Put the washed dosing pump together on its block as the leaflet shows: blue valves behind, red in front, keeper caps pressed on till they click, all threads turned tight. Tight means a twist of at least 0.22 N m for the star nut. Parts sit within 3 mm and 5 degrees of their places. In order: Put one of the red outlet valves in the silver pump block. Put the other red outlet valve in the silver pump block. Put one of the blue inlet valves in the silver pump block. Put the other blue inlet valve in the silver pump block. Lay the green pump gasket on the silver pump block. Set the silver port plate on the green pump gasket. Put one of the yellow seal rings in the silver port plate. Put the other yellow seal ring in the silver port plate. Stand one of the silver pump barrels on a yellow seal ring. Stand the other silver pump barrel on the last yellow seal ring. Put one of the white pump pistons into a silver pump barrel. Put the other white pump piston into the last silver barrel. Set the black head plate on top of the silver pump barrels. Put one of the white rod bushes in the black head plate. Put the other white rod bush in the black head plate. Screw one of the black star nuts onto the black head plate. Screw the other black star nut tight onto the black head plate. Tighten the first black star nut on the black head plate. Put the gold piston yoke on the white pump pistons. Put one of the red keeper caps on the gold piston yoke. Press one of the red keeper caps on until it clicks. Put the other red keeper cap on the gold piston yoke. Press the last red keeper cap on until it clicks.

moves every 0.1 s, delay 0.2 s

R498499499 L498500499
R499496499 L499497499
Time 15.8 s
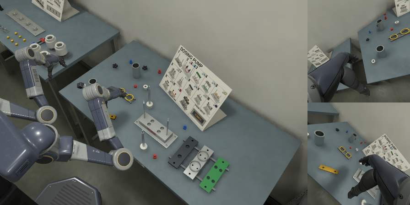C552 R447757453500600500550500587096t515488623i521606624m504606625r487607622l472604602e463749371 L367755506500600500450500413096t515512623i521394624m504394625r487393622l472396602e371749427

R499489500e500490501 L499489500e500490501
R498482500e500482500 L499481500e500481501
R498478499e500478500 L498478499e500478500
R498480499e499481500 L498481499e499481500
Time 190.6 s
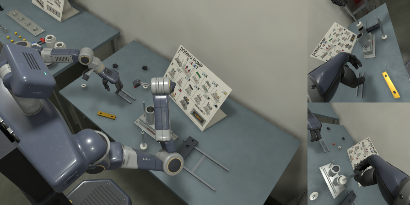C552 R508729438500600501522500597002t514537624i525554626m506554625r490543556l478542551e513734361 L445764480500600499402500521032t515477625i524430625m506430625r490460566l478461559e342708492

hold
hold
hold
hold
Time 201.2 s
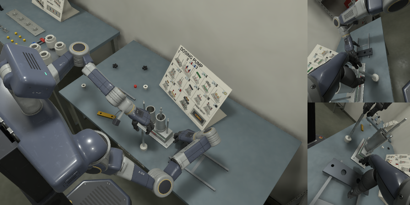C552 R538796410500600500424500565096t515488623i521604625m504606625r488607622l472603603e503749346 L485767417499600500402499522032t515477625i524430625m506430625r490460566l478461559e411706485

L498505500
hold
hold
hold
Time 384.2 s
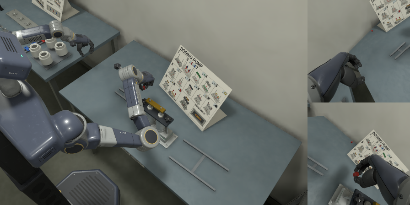C552 R487755476500600501563499578009t515533624i524559626m506556625r490543556l478542551e491734385 L403750539500600500420500439032t515477624i523430625m506429625r490460566l479461559e305701504

R513469462499502500500
R512474465
R509485472500502500500
R505496481e500499485
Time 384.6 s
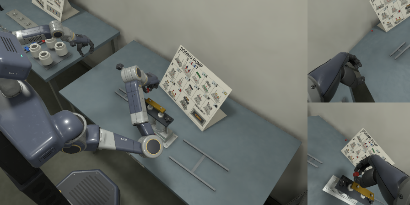C552 R493741460500600500565500576009t515533624i524559626m506556625r490543556l478542551e494729374 L403750539500600500420500439032t515477624i523430625m506429625r490460566l479461559e305701504

R502506490499501501500
R501511496
R500509499
hold
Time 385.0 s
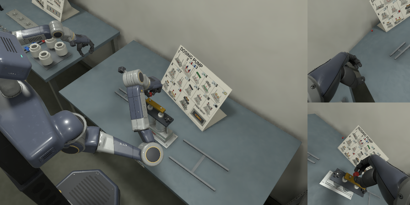C552 R496738451500600500567500574009t515533624i524559626m506556625r490543556l478542551e494729367 L403750538500600500420500439032t515477624i523430625m506429625r490460566l479461559e306701504

hold
hold
hold
hold
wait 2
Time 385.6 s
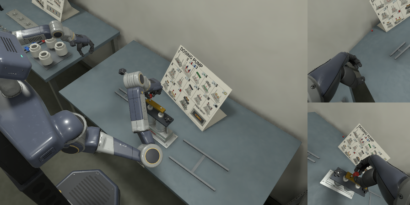C552 R496741451499600500567501574009t515533624i524559626m506556625r490543556l478542551e494731366 L403750539500600500420500439032t515477624i523430625m506429625r490460566l479461559e305701504

hold
R499500499t503514495i497490496
hold
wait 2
R499500499502500500500
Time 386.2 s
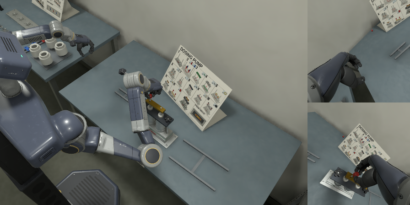C552 R496741451499600500567501574009t515533624i523559625m506556625r490543556l478542551e494731367 L403750539500600500420500439032t515477624i523430625m506429625r490460566l479461559e305701504

R498500498503501500500
R498500497503501500500
R498501498502500500500
R499505498
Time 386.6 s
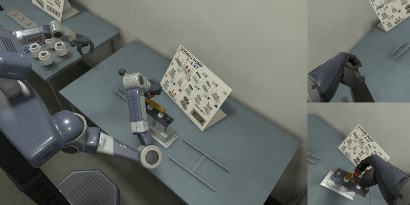C552 R495741451499600502568499574009t515533624i523559625m506556625r490543556l478542551e493732366 L403750539500600500420500439032t515477624i523430625m506429625r490460566l479461559e305701504

R499510499
R499511499
R500510499
R500508499
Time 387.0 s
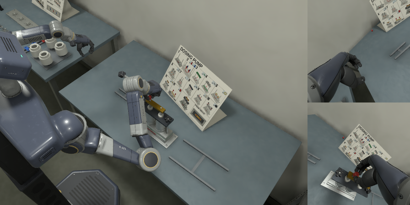C552 R495744451499600503567498574009t515533624i523559625m506556625r490543556l478542551e492735364 L403750539500600500420500439032t515477624i523430625m506429625r490460566l479461559e306701504

R499507499t502514496m500497499
R499504499
hold
hold
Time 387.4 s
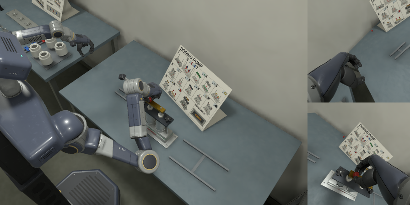C552 R495748451499600503567498574010t515533624i523559625m506556625r490543556l478542551e490737363 L403750539500600500420500439032t515477624i523430625m506429625r490460566l479461559e306701504

Rt501510497i499492498
Rt500503499i500497499m500499499
Rt500499500i500501500m500501500
Rt500498500i499502500m500502500
Rt500497500i499503500m500504500
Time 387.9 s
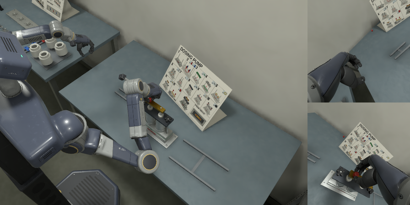C552 R495748451499600503567498574010t515533624i524559626m506556625r490543556l478542551e490737363 L403750539500600500420500439032t515477624i523430625m506429625r490460566l479461559e306701504

Rt500496500i500504500m500505500
Rt500495500i500506500m500509500r500498503l500499504
Rt500497500i501505500r500498506l500499503
Rr500500505l501498506
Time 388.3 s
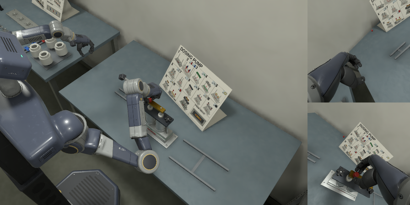C552 R495748451499600503567498574018t515529624i523563626m506561625r490543556l478542551e490737363 L403750539500600500420500439032t515477624i523430625m506429625r490460566l479461559e306701504

Rr500500503l500499503
R500499499r500500502l500500503
R500492499r500500502l500500502
R500485499r500500502
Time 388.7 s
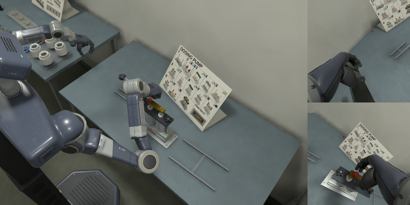C552 R495748451499600503567498574027t515526624i524568626m506568625r490542562l478540557e490737363 L403750539500600500420500439032t515477624i523430625m506429625r490460566l479461559e306701504

R503485504499500499500r500500502
R507488509498500499500l501500501e509484512
R507497509r500499501
R505505506499500500500r500499501
